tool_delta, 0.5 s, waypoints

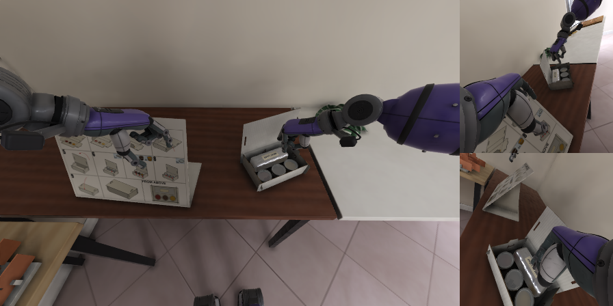R 186 387 340, -9 100 1, -85 -9 53, 0, tips 21 44 80, 17 47 124, 6 43 75, -10 40 67. L -175 275 231, 20 98 -4, -65 10 -76, 38, tips 15 -10 124, 15 -83 125, 6 -43 74, -10 -40 66. Base. Head -5 50. Camera 1331, 0 77 64, 100 0 0

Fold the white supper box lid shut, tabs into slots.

R478544416503503516500t500500501i500501501m500500500r500500500 L500500500500500500501t500500500i500500500m500500500r500500499
